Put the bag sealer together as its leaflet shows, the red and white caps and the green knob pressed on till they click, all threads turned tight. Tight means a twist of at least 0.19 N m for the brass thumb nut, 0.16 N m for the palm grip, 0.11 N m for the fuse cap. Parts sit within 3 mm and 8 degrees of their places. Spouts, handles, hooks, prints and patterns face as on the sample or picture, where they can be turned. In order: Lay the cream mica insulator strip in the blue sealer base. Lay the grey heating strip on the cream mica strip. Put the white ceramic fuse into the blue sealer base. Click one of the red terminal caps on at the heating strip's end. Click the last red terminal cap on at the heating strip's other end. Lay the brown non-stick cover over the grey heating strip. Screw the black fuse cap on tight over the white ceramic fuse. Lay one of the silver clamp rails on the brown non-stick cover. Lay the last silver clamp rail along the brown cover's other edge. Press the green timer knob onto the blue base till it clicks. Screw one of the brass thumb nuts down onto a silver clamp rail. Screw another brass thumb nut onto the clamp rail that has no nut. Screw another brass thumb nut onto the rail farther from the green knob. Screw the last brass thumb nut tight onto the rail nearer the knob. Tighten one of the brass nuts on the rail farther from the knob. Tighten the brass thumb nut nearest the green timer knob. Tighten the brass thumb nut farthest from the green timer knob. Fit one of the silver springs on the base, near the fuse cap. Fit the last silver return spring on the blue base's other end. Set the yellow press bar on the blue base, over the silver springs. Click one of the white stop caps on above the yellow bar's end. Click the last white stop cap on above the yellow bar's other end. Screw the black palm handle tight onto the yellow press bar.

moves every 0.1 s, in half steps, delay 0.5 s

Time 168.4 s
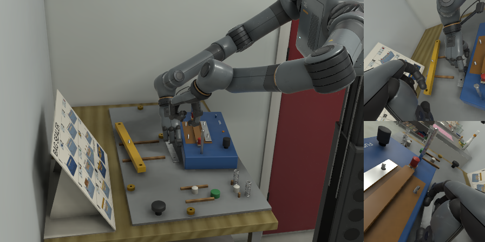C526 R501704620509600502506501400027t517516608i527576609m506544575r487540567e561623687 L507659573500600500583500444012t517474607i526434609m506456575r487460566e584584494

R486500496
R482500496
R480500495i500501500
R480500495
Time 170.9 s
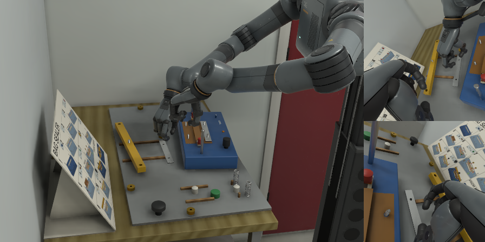C526 R495694618506600501443504418016t518524608i526568609m506544575r487540567e568625697 L507659573500600500583500444012t517474607i526434609m506456575r487460566e584584494

R497534497505552498500
R501530498505536498500
R500516500503518499500
hold
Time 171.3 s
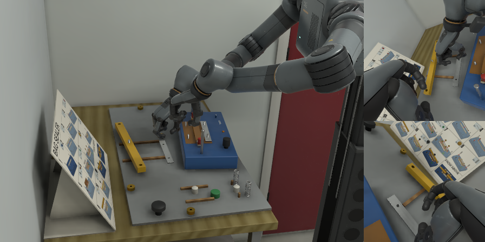C526 R493693615506600501411506455012t518526607i526565608m506544575r487540566e574634691 L507659573500600500583500444012t517474607i526434609m506456575r487460566e584584494

R501502503
R501502503502500501500
R500500500
R501500498500500500500
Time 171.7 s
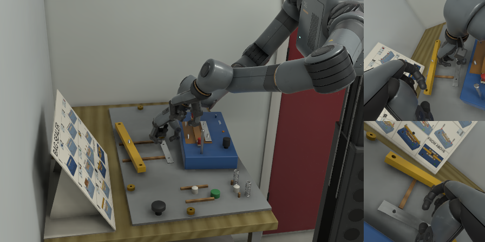C526 R492699614508600501401508494013t517526607i526567609m506544575r487540567e577639679 L507659573500600500583500444012t517474607i526434609m506456575r487460566e584584494

R500502500
R500514500
R500526500500502500500
R500530500
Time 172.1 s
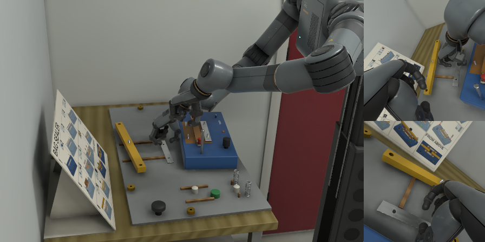C526 R492700615508600502400508495013t517526607i526567609m506544575r487540567e577639679 L507659573500600500583500444012t517474607i526434609m506456575r487460566e584584494

R500528500
R501520498
R502512501
hold
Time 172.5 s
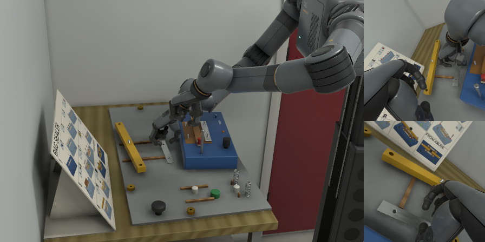C526 R492701615508600502400508495013t517526607i526567609m506544575r487540567e578639678 L507659573500600500583500444012t517474607i526434609m506456575r487460566e584584494

hold
R500500500
hold
Rt501502500i500497500
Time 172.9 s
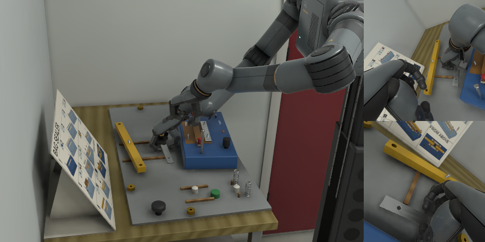C526 R492707614508600501400508496013t517526607i526567609m506544575r487540567e578639676 L507659573500600500583500444012t517474607i526434609m506456575r487460566e584584494

Rt500505500i499495500
hold
Ri500495500
Ri499495500
Rt500501500i499495500
Rt500502500i499495500
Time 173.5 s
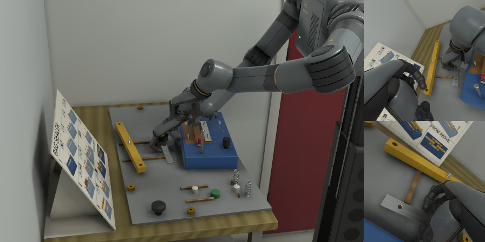C526 R492708614508600501400508496013t517526607i526566609m506544575r487540567e578640676 L507659573500600500583500444012t517474607i526434609m506456575r487460566e584584494

Rt500503500i499495500
Rt500504500i500500499
Rt500504500
Rt500504500
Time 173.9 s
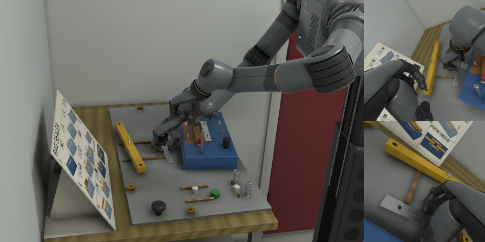C526 R492708614508600501400508496005t517531607i525560609m506544575r487540567e578640676 L507659573500600500583500444012t517474607i526434609m506456575r487460566e584584494

Rt500504500i500501500
Rt500504500
Rt500504500
hold
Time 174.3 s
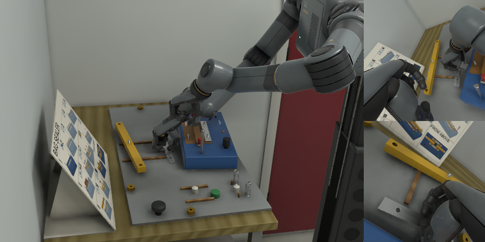C526 R492707614508600501400508496000t517534607i525556609m506544575r487540567e578640676 L507659573500600500583500444012t517474607i526434609m506456575r487460566e584584494

Rt500503501
Rt500500499i500499500m500500499r500500499
Rt501502499i500496499m500500497r500500497
Rt501504497i500494497
